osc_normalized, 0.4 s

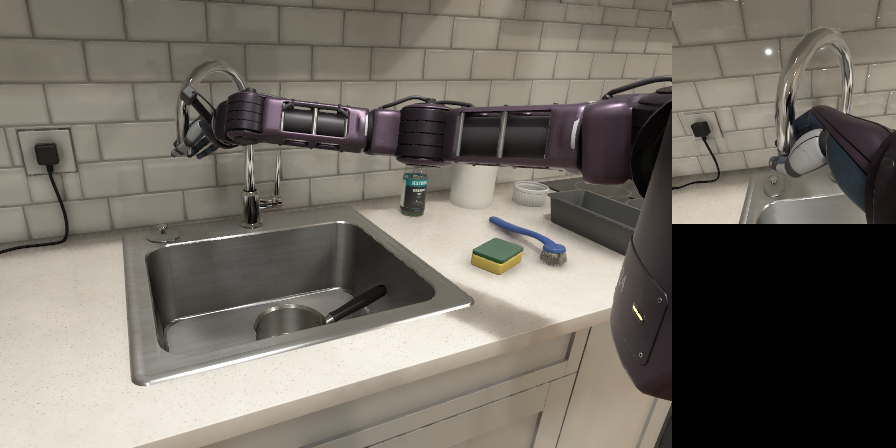R 774 -270 386, 77 13 -62, 35 -91 24, 13, tips 13 26 105, 18 51 106, 3 51 106, -10 51 102, -23 52 92. Camera 238 386 581, 31 -87 -38, -93 -35 3

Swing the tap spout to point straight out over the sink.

[-0.223, -0.008, -0.001, 0.003, 0.001, 0.035, 0.97, 0.004, 0.036, -0.016, 0.001, -0.031, -0.009, 0.000, -0.017, -0.006, 0.000, -0.033, 0.001, 0.000, -0.026, 0.000]
